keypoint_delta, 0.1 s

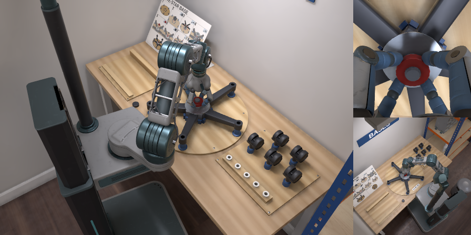R 80 1043 1087, -1 100 1, -83 -1 56, 47, tips 0 -33 157, 34 0 157, 0 33 158, -31 0 157. Base. Camera 1130, -1 73 68, 100 1 0

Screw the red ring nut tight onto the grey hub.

R498500500470500491533500510t500515495i476500490m500475489r521500490 B500500500
